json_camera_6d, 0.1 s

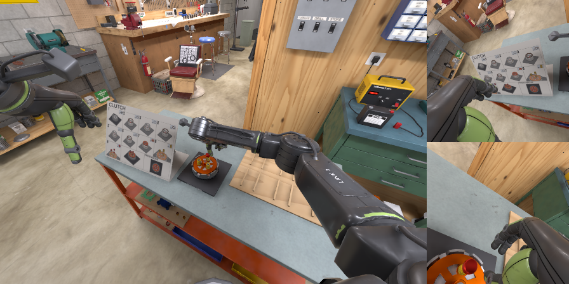R 6 39 731, 0 74 68, 61 -54 58, 33, tips 15 23 124, 24 71 125, 6 71 125, -10 41 64, -22 39 59. L -277 -8 349, 1 74 67, 22 65 -72, 96, tips 15 12 123, 21 -106 124, 4 -106 125, -13 -107 122, -28 -104 102. Base. Camera 656, 0 -74 -67
{"right": {"position": [0.006, 0.039, 0.731], "rotation": [-0.792, -0.415, 0.448, 0.611, -0.535, 0.583], "gripper": 0.033, "thumb": [0.015, 0.023, 0.124], "index": [0.024, 0.071, 0.125], "middle": [0.006, 0.071, 0.125], "ring": [-0.010, 0.041, 0.064], "little": [-0.022, 0.039, 0.059]}, "left": {"position": [-0.277, -0.008, 0.349], "rotation": [0.975, -0.154, 0.162, 0.223, 0.655, -0.722], "gripper": 0.096, "thumb": [0.015, 0.012, 0.123], "index": [0.021, -0.106, 0.124], "middle": [0.004, -0.106, 0.125], "ring": [-0.013, -0.107, 0.122], "little": [-0.028, -0.104, 0.102]}, "base": [0.000, 0.000, 0.000]}

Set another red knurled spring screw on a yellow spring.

{"right": {"position": [0.062, 0.040, 0.735], "rotation": [-0.842, -0.372, 0.390, 0.539, -0.566, 0.624], "gripper": 0.033, "thumb": [0.015, 0.023, 0.124], "index": [0.024, 0.071, 0.125], "middle": [0.006, 0.071, 0.125], "ring": [-0.010, 0.041, 0.065], "little": [-0.021, 0.039, 0.059]}, "left": {"position": [-0.275, -0.009, 0.349], "rotation": [0.975, -0.152, 0.163, 0.223, 0.655, -0.722], "gripper": 0.096, "thumb": [0.015, 0.012, 0.123], "index": [0.021, -0.106, 0.124], "middle": [0.004, -0.106, 0.125], "ring": [-0.013, -0.107, 0.122], "little": [-0.028, -0.104, 0.102]}, "base": [0.000, 0.000, -0.001]}
